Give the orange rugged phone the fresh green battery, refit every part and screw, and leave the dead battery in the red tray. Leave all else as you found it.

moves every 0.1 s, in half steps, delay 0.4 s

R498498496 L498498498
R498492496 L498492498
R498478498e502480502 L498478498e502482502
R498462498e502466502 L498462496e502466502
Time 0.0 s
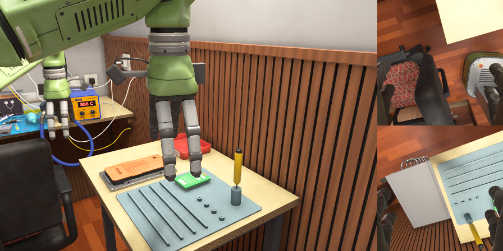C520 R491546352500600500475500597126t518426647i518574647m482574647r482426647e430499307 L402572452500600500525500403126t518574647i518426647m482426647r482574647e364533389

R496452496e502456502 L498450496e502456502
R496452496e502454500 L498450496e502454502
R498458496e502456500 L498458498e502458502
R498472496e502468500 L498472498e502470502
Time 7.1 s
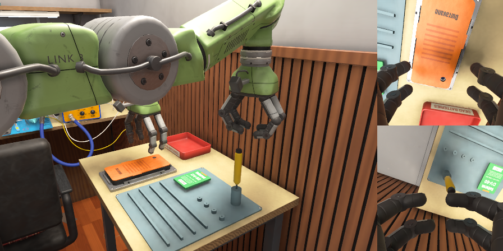C520 R531554387500600500419500558023t518477629i518516628m482516628r482484628e479509333 L470578432499600500435500576079t518548647i518452646m482452646r482548646e405522389

Le502474504
Le504478502
R500500498 Le504480504
Le504480504
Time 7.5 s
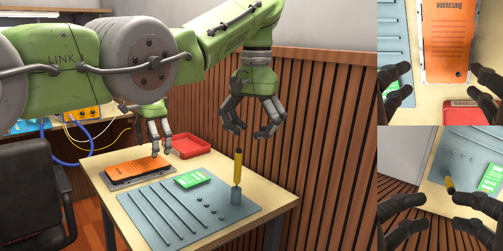C520 R531554388500600500419500558030t518477630i518522631m482522631r482478631e479509333 L474579430500600500448500585079t518548647i518452646m482452646r482548646e408522389

Le504480504
Le504480504
Le504480504
R496498498
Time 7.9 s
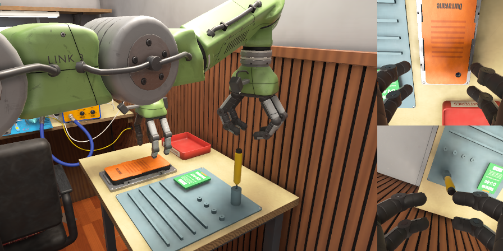C520 R531555387500600500419500558030t518477630i518523631m482523631r482477631e479509333 L473579430500600500448500585079t518548647i518452646m482452646r482548646e407521389

R496496498 L496498498
hold
L498498498
Le506480504
hold
R494508504 L498508502e506488504
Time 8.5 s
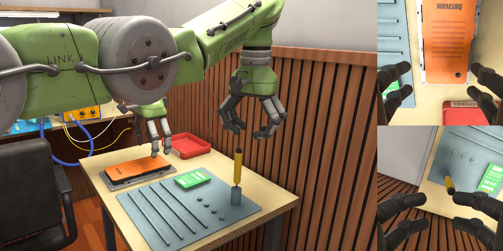C520 R531554387500600500419500558030t518477630i518523631m482523631r482477631e479509333 L473579430500600500448500585079t518548647i518452646m482452646r482548646e407521389

R488524518500498500500 L498528510
R485538524 L500538516500498500500
R487546522 L500540516
R494546514 L500530512
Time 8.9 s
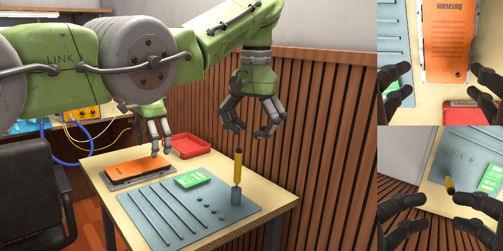C520 R531554387500600500419500559030t518477630i518523631m482523631r482477631e479509333 L473579430500600500448500585079t518548647i518452646m482452646r482548646e407520389

R496546504 L500522504
R496544498 L498514500
R496546496 L498512498
R498544498 L498510498
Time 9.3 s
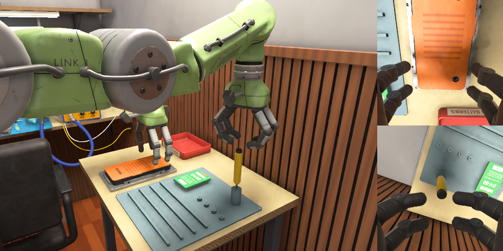C520 R529563392500600499418500558030t518477630i518523631m482523631r482477631e478512335 L473587433500600500447500585079t518548647i518452646m482452646r482548646e408521391

R500540500
R500528500
R498514498
hold
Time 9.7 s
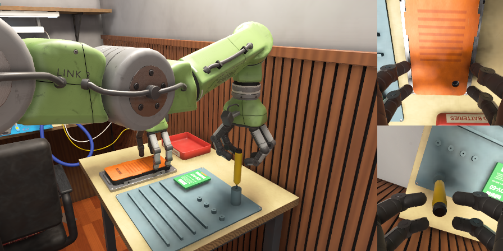C520 R528573392500600500418500558030t518477630i518523631m482523631r482477631e478517335 L473590433500600500447500585079t518548647i518452646m482452646r482548646e409523391

hold
hold
hold
hold
